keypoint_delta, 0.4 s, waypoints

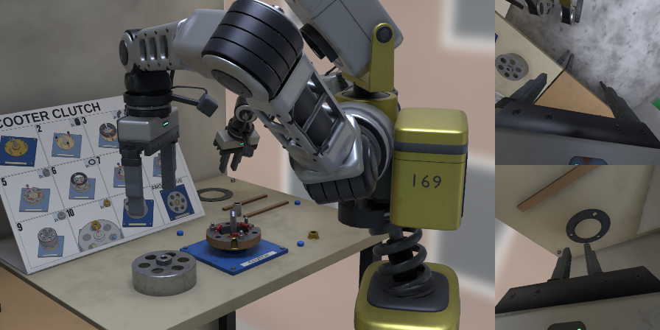R -59 531 1821, -26 87 42, -85 0 -52, 25. L -142 321 964, 0 100 0, -27 0 -96, 110. Base. Camera 618, 0 28 96, 100 1 0

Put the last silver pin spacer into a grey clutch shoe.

R501543603533475536514475558 L500501500500499500500499500 B500500500
